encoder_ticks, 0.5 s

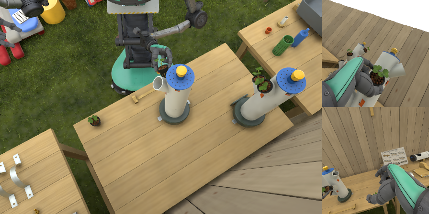R joints 32 59 29 99 102 -89 28, 447 -380 518, 12 78 -62, 98 0 19, 42, tips 15 8 125, 15 85 125, 6 44 74, -10 40 66, -22 39 60. L joints 16 30 -55 124 -81 -92 144, 462 151 308, 100 0 -1, -1 -89 -46, 33, tips 15 -14 124, 15 -79 125, 6 -46 63, -10 -43 56, -22 -42 51. Torso joints 246. Base. Camera 938 129 1138, -32 1 -95, 3 100 0
2416,2719,2378,3176,3207,1031,2368,42,15,8,125,15,85,125,6,44,74,-10,40,66,-22,39,60,2230,2394,1428,3457,1126,998,3684,33,15,-14,124,15,-79,125,6,-46,63,-10,-43,56,-22,-42,51,246,0,0,2048

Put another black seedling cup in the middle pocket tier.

2416,2719,2379,3176,3207,1031,2368,41,16,8,125,15,86,125,6,44,74,-10,40,66,-21,39,60,2235,2405,1448,3391,1146,1028,3755,18,16,-29,122,16,-64,124,6,-46,63,-11,-43,55,-21,-41,51,246,0,0,2048
